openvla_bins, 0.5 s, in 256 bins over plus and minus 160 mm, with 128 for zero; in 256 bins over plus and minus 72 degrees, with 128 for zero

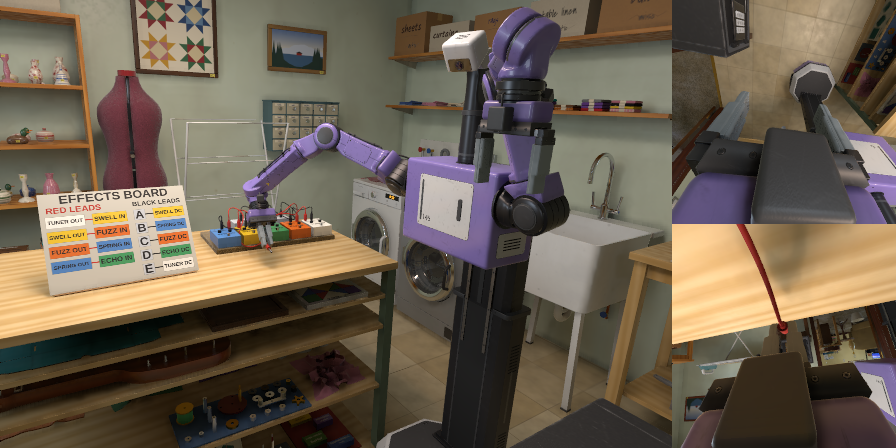R -237 66 1530, 26 89 -37, 90 -8 43, 13. L 275 -70 715, -3 96 26, -50 -24 83, 94. Base. Camera 1413, 3 -96 -26

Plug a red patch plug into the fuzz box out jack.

146 64 175 170 99 149 18 128 128 128 128 128 128 255 128 128 128
